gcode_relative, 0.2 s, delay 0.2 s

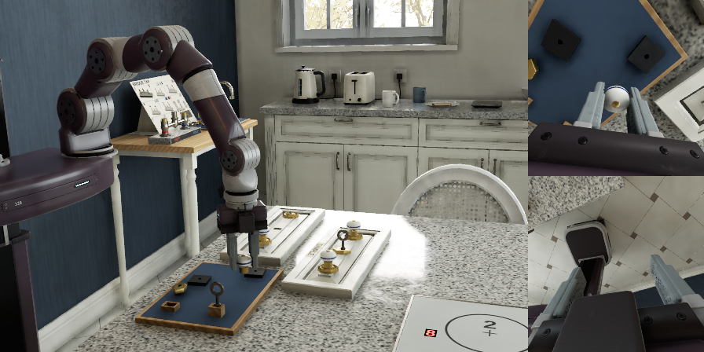R 289 -319 285, 0 0 -100, 0 -100 0, 94. L 504 156 64, -1 1 -100, 71 70 0, 33. Base. Camera 1188 -900 551, -50 84 -24, 86 50 -3

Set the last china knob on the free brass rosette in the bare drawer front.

T2 G91 G1 X-4.2 Y15.0 Z23.3 A0.0 B-0.1 C8.9 S26.8
